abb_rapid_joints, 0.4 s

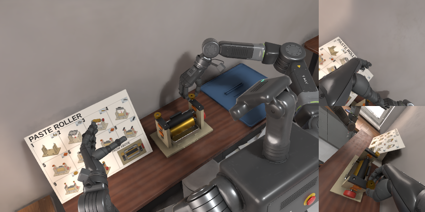R joints 111 32 -91 84 122 -68 -34, 509 -52 167, 0 -1 -100, 9 100 -1, 22, tips 15 29 124, 21 66 125, 4 66 125, -13 60 122, -28 62 109. L joints 37 37 54 129 87 -92 86, 355 366 361, 47 -88 6, -88 -47 -3, 96, tips 15 12 123, 21 -106 124, 4 -106 125, -13 -107 122, -28 -104 102. Torso joints 225. Base. Camera -253 456 1002, 66 -30 -69, -51 -85 -11
T_ROB_R: MoveAbsJ [111.3,32.3,-90.9,84.3,122.0,-67.9,-34.5], vmax, fine, tool0;
T_ROB_R: g_MoveTo 21.8;
T_ROB_R: Set_thumb [15.0,29.1,124.5];
T_ROB_R: Set_index [21.1,66.1,125.4];
T_ROB_R: Set_middle [4.1,65.8,125.4];
T_ROB_R: Set_ring [-12.8,59.7,121.6];
T_ROB_R: Set_little [-27.5,61.5,109.2];
T_ROB_L: MoveAbsJ [37.5,37.4,53.6,129.0,86.6,-92.2,86.5], vmax, fine, tool0;
T_ROB_L: g_MoveTo 96.0;
T_ROB_L: Set_thumb [15.0,12.0,123.1];
T_ROB_L: Set_index [21.1,-105.6,124.2];
T_ROB_L: Set_middle [4.0,-106.2,125.3];
T_ROB_L: Set_ring [-12.6,-106.9,121.5];
T_ROB_L: Set_little [-28.2,-104.4,102.2];
Set_torso [225.2];
Set_base [0.0,0.0,0.0];

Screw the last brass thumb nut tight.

T_ROB_R: MoveAbsJ [128.1,33.8,-109.7,102.6,98.1,-50.8,30.4], vmax, fine, tool0;
T_ROB_R: g_MoveTo 7.3;
T_ROB_R: Set_thumb [16.4,41.6,121.6];
T_ROB_R: Set_index [20.5,59.1,123.6];
T_ROB_R: Set_middle [4.1,60.1,123.5];
T_ROB_R: Set_ring [-12.8,59.7,121.7];
T_ROB_R: Set_little [-27.5,62.3,109.3];
T_ROB_L: MoveAbsJ [37.4,37.3,53.6,129.0,86.5,-92.2,86.4], vmax, fine, tool0;
Set_base [-0.1,0.0,0.0];
